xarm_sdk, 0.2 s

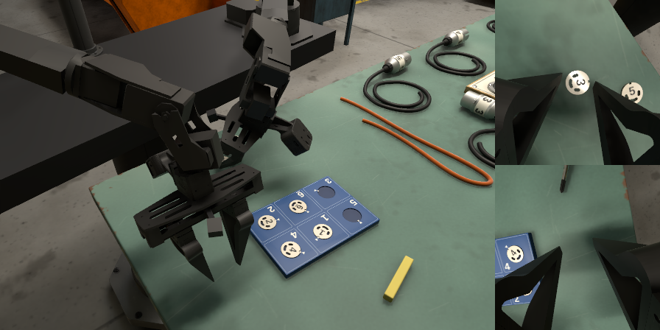R 568 -168 53, 34 -5 -94, -13 -99 0, 38. L 375 -1 12, -35 -20 -91, -50 87 0, 38. Camera 786 -318 444, -56 51 -66, 68 73 -2
right.set_servo_cartesian([567.9, -167.9, 53.0, 179.7, -19.9, -7.2])
right.set_gripper_position(488)
left.set_servo_cartesian([375.4, -0.8, 12.2, -180.0, -24.1, -150.1])
left.set_gripper_position(492)

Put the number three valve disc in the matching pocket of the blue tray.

right.set_servo_cartesian([567.8, -168.0, 53.0, 179.7, -19.9, -7.2])
right.set_gripper_position(486)
left.set_servo_cartesian([375.4, -0.8, 12.2, -180.0, -24.0, -150.1])
left.set_gripper_position(336)
